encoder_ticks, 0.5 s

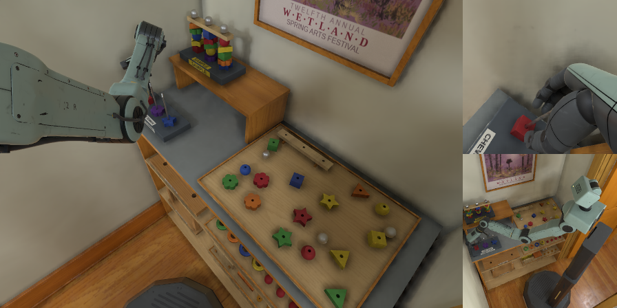R joints -22 35 64 26 -73 -46, 674 350 105, 0 0 -100, 40 92 0, 41, tips 20 26 149, 31 85 150, 8 86 150, -13 48 80. Torso joints 833. Base. Camera 55 -283 678, 59 25 -76, 39 -92 0
1795,2446,2780,2344,1221,1524,41,20,26,149,31,85,150,8,86,150,-13,48,80,833,0,0,2048

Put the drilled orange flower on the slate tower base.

1824,2426,3013,2331,1025,1610,41,20,26,149,31,86,150,8,86,150,-13,48,80,833,0,0,2048
